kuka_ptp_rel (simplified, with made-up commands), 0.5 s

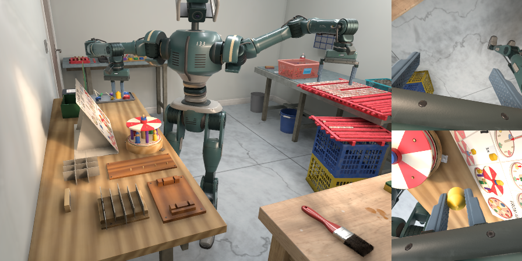R joints 83 70 -77 129 -88 97 -144, 346 -272 238, 0 -1 -100, 39 -92 1, 25. L joints 40 125 -47 81 -64 93 147, 197 670 373, 0 0 -100, 0 -100 0, 110. Torso joints 498. Base. Camera 1482 478 642, -87 -27 -40, -31 95 3

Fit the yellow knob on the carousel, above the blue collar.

R: PTP_REL {A1 -2.17, A2 -20.81, A3 -2.58, A4 -4.89, A5 -5.05, A6 -0.23, A7 -3.87}
R: GRIP(0.1)
L: PTP_REL {A1 0.07, A2 0.07, A3 -0.06, A4 0.11, A5 0.01, A6 -0.03, A7 0.03}
